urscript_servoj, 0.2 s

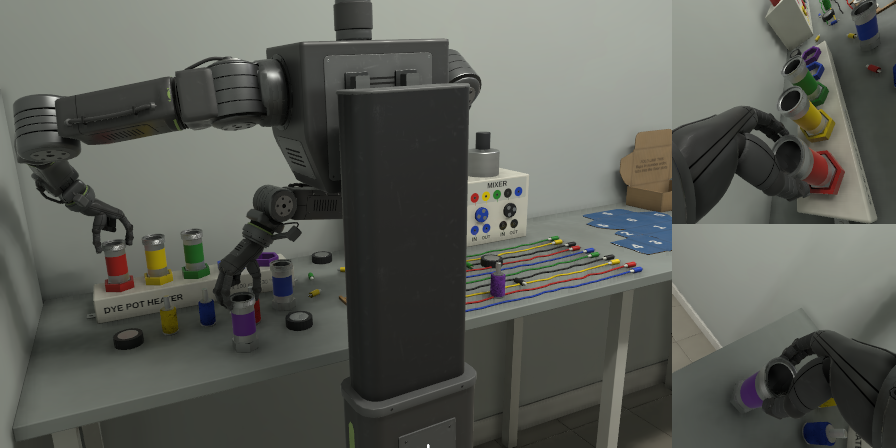R joints 37 -1 -94 105 37 -63 1, 175 205 104, 0 0 -100, -21 98 0, 45, tips 12 11 105, 20 69 105, 5 69 105, -8 33 54, -18 32 48. L joints 75 70 -98 74 132 -53 -81, 500 410 166, 0 0 -100, -44 90 0, 59, tips 12 -3 105, 20 -74 106, 5 -74 106, -8 -35 48, -19 -35 44. Torso joints 898. Base. Camera -825 452 528, 88 -40 -27, -43 -90 -4
servoj([0.6404, -0.0154, -1.6400, 1.8329, 0.6399, -1.1038, 0.0103]) # right
rq_move(112) # right
set_thumb([0.012, 0.011, 0.105]) # right
set_index([0.020, 0.069, 0.105]) # right
set_middle([0.005, 0.069, 0.105]) # right
set_ring([-0.008, 0.033, 0.054]) # right
set_little([-0.018, 0.032, 0.048]) # right
servoj([1.3003, 1.2225, -1.7135, 1.2865, 2.2993, -0.9311, -1.4142]) # left
rq_move(69) # left
set_thumb([0.012, -0.003, 0.105]) # left
set_index([0.020, -0.074, 0.106]) # left
set_middle([0.005, -0.074, 0.106]) # left
set_ring([-0.008, -0.035, 0.048]) # left
set_little([-0.019, -0.035, 0.044]) # left
set_torso([0.898])
set_base([0.000, 0.000, 0.0000])

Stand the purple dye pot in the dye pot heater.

servoj([0.6404, -0.0171, -1.6400, 1.8329, 0.6395, -1.1048, 0.0113]) # right
rq_move(159) # right
set_thumb([0.014, 0.031, 0.101]) # right
set_index([0.019, 0.058, 0.103]) # right
set_middle([0.005, 0.056, 0.102]) # right
set_ring([-0.008, 0.033, 0.052]) # right
set_little([-0.017, 0.033, 0.047]) # right
rq_move(55) # left
set_thumb([0.013, -0.001, 0.105]) # left
set_index([0.020, -0.077, 0.106]) # left
set_middle([0.005, -0.077, 0.105]) # left
set_ring([-0.008, -0.034, 0.053]) # left
set_little([-0.018, -0.033, 0.049]) # left
